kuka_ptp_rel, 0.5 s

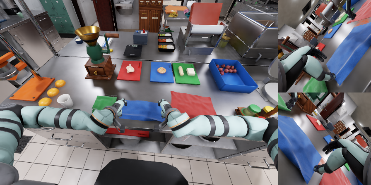R joints 53 47 -76 131 34 -100 116, 412 -78 927, 28 4 -96, 94 21 28, 49, tips 13 8 104, 18 70 105, 3 70 105. L joints 47 57 -74 137 29 -93 112, 398 127 927, 29 -4 -96, -94 20 -29, 50, tips 13 -8 104, 18 -71 105, 3 -70 105. Torso joints 300. Base. Head 6 46. Camera 109 8 1425, 64 7 -76, 10 -100 -1

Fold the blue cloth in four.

R: PTP_REL {A1 10.82, A2 5.78, A3 -2.72, A4 -6.97, A5 7.60, A6 30.11, A7 -25.88}
L: PTP_REL {A1 10.42, A2 5.02, A3 -3.17, A4 -3.12, A5 8.65, A6 23.49, A7 -21.47}
L: GRIP(49.4)
